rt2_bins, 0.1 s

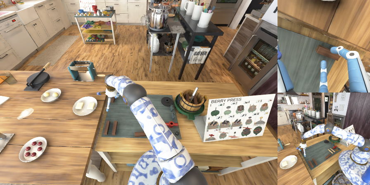R 630 384 60, 22 17 -96, 97 -14 20, 102, tips 0 -117 122, 26 15 146, -26 15 147. Base. Camera 20 153 795, 68 1 -74, 2 -100 0

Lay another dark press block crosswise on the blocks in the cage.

0 128 128 121 128 127 128 71 128 128 128 128 128 128 128 128 128 128 128 128
